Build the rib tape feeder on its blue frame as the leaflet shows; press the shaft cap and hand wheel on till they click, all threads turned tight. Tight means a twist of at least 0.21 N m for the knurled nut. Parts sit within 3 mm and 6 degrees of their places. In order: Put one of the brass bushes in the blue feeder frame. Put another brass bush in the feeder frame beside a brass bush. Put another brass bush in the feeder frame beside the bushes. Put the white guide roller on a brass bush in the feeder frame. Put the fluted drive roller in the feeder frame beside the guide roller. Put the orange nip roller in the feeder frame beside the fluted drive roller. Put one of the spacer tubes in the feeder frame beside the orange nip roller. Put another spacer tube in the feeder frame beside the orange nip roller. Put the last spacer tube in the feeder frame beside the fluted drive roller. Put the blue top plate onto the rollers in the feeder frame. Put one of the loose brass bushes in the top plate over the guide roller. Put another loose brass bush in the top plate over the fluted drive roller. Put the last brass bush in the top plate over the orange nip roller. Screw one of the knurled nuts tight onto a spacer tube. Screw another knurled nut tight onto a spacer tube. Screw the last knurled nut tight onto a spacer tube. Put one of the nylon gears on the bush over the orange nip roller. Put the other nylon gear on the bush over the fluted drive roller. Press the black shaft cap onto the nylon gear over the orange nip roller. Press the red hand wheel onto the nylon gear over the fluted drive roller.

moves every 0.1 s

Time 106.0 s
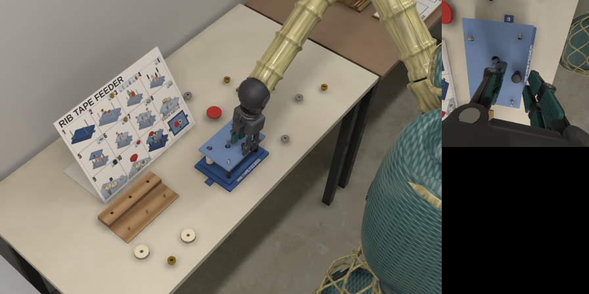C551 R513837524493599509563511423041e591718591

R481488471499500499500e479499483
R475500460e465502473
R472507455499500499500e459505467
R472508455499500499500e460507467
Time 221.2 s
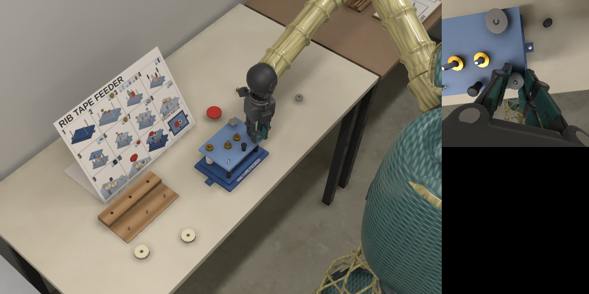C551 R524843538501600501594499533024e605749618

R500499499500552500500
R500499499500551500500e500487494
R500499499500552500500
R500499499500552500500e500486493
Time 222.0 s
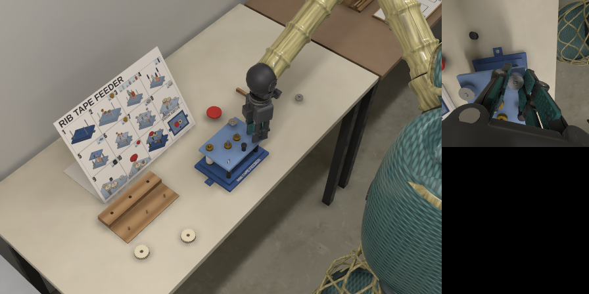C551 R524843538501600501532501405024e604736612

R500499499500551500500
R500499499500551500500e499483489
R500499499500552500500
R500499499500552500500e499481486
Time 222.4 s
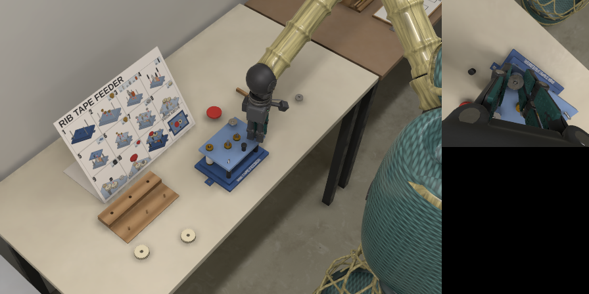C551 R524843538501600501456501410024e604728606

R500499499500550500500
R500499499500534500500
R500499499500513500500
hold
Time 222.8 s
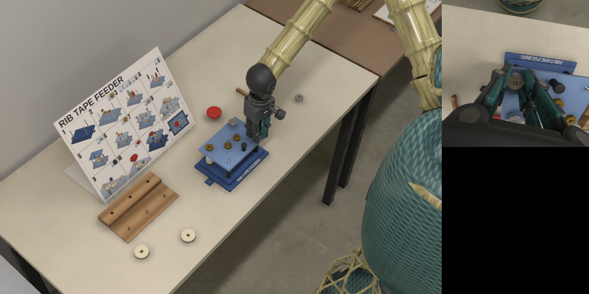C551 R524843538501600501424501435024e603722601

hold
hold
R500499499500497500512
R500499499500492500500e501506506
R500499499500484500500
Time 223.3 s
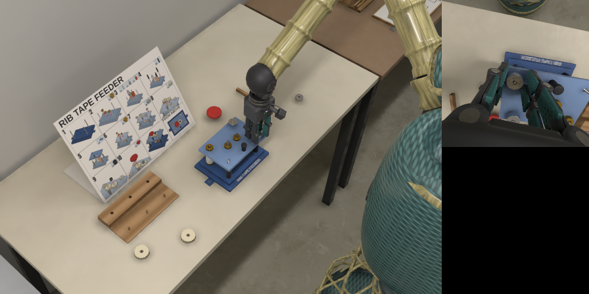C551 R524842538501600501428501430036e603723602

R500501500500477500500
R500501500500469500500e501514511
R500500499500462500500
R500500500500459500500e502517513
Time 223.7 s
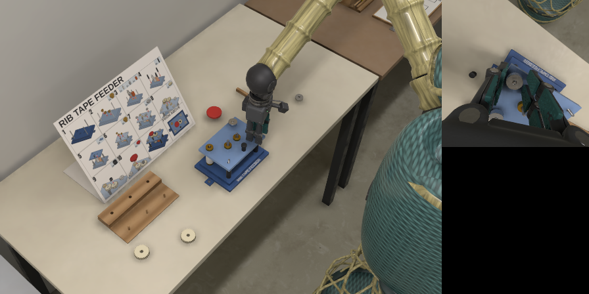C551 R524843538501600501466501406036e604728606

R500500500500459500500
R500500500500459500500e502516511
R500500500500458500500
R500500500500458500500e501515509
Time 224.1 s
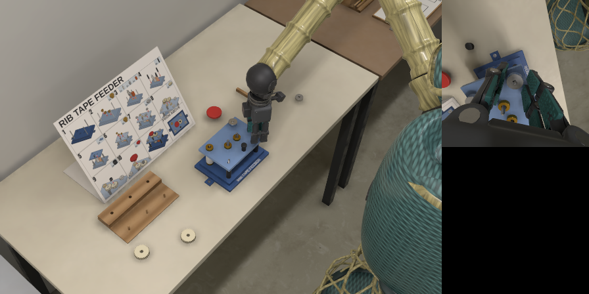C551 R524843538501600501528501404036e604735611

R500500499500462500500
R500500500500476500500
hold
hold
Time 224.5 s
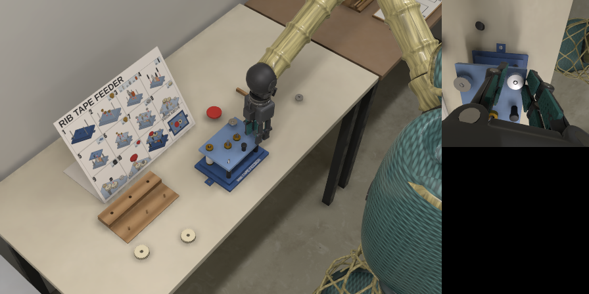C551 R524843538501600501561500421036e605738613

R500500499
R500500499500500500478
hold
hold
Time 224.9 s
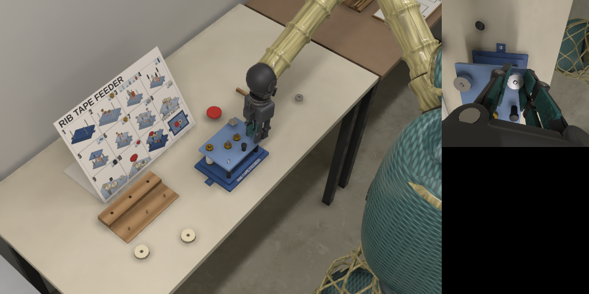C551 R524843538501600501561500421025e605738613

hold
R500500499500502500500
R500500499500514500500e500498499
R500500499500527500500
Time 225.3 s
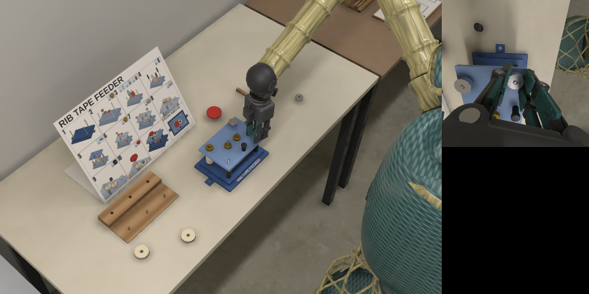C551 R524843538501600501553500415024e605738613

R500500499500532500500e499491494
R500500499500533500500
R500500499500537500500e499488492
R500500499500539500500
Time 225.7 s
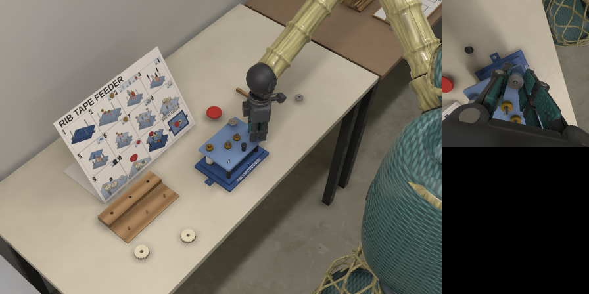C551 R524843538501600501505501400024e604733610

R500500499500535500500e499488492
R500500499500530500500
R500500499500523500500
R500500499500518499500e499494496
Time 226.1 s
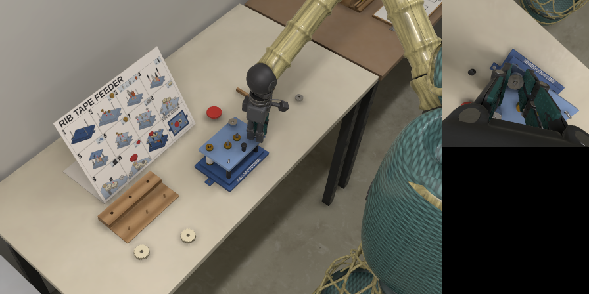C551 R524843538501600501461501408024e604728606

R500500499500513499500
R500500499500509500500
R500500499500505500500
R500500499500503500500
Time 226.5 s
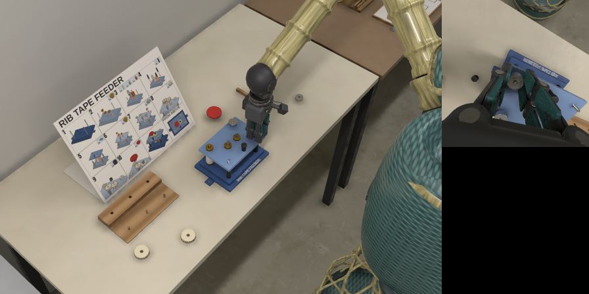C551 R524843538501600501449501414024e604727605

hold
hold
R500499499500501500520
R500498499
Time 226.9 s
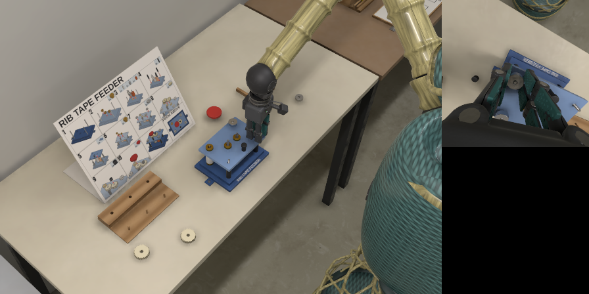C551 R524843538501600501449501414028e604726605

hold
R500497500
R500492500
R501486500500499500500
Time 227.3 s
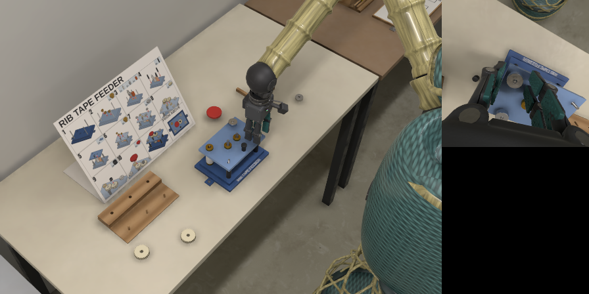C551 R524841538501600501448501415044e605726605

R504486504500493500500e512501507
R507490510500487500500e516508513
R511496519500484500500e522511516
R515500525500483500500e528514519
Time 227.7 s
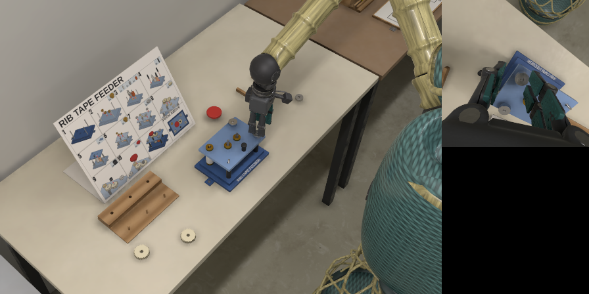C551 R527837542501600501463501407044e612728609

R519503528500482500500e531516520
R520505530500482500500e532517520
R520507530500483499500e533518519
R520507531501483499500e533519518
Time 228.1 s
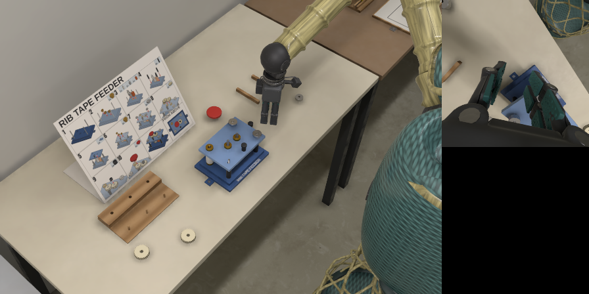C551 R535839555501600500489500401044e626735618

R521508531501483500500e535520517
R521508531501483500500e535520515
R521509531501482500500e536522514
R520509531501483500500e536523512
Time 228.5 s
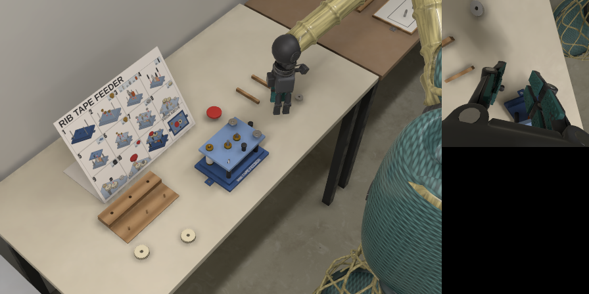C551 R545842569501600500516500401044e642745626

R520509531501483499500e535523511
R521510531501483499500
R520511531501483500500
R520511530500483500500
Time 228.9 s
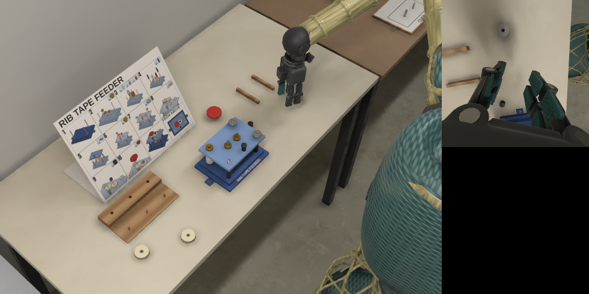C551 R552846581501600501538500407044e658756630

R519511529501483499500
R518512528501483499500e529525504
R517513525501482500500
R516513522501482500500
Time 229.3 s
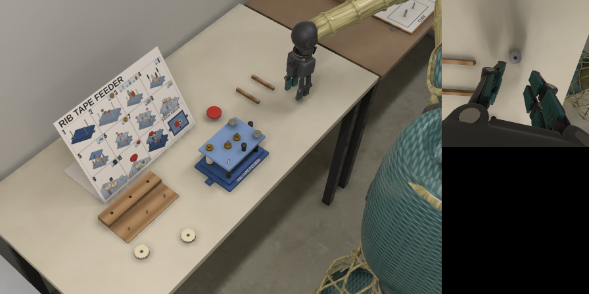C551 R561852595501600500564500423044e672767632

R510512515501484500500
R504511508501486499500
R501510502501491499500
R501510500
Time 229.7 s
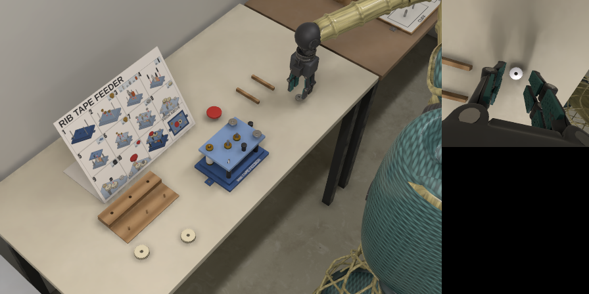C551 R564857600501600501578500437044e676771632

R501506500500500500500
hold
hold
hold
hold
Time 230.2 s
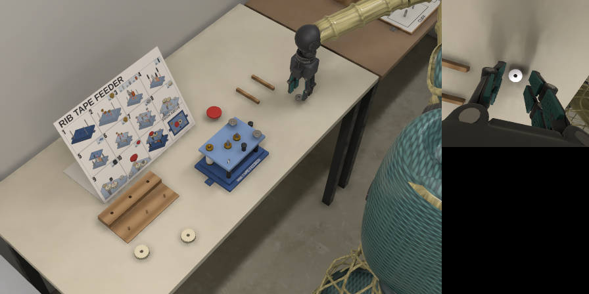C551 R564859600501600501578500437044e676771632

R499506499
R499512499
R500514499
R500513499
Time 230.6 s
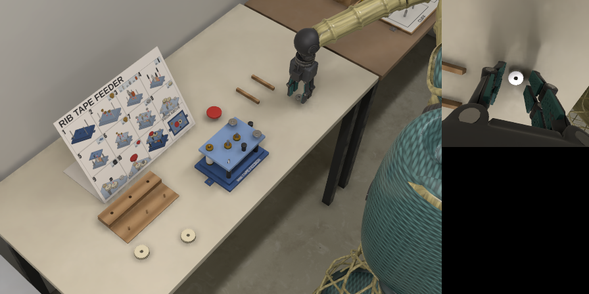C551 R564863600501600501578500437044e674771632

R500509499
R500505499
R500502499
hold
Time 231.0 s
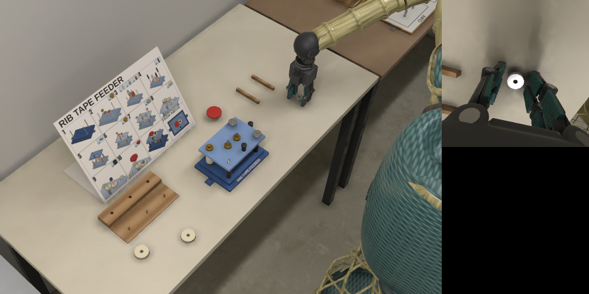C551 R564866600501600501578500437044e673772633

hold
R500500500500500500470
hold
hold
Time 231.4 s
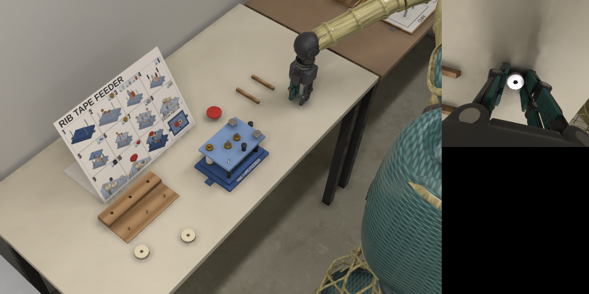C551 R564866600501600501578500437025e673772633

hold
hold
hold
R499495499500498500500
R498487498500494500500e503501500
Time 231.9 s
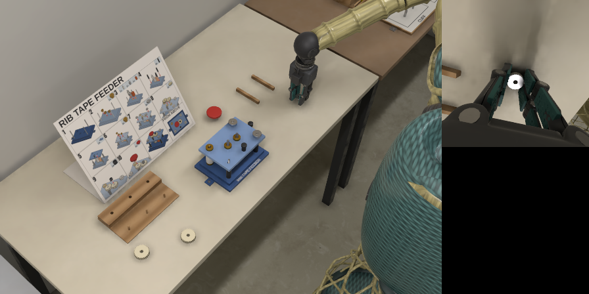C551 R564866600501600501579500438025e673772633

R494481491500490500500
R488477482500487500500
R481476473500484500500
R475476466500483500500
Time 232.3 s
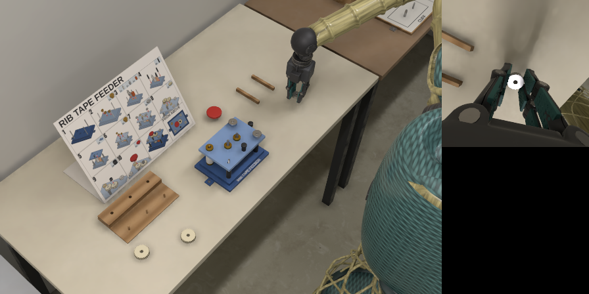C551 R559856593501600501589500454024e667765632

R473478462500483500500e459471496
R472479461499483500500e457474494
R472481461499483500500e456475492
R471483461499484500500e455476490
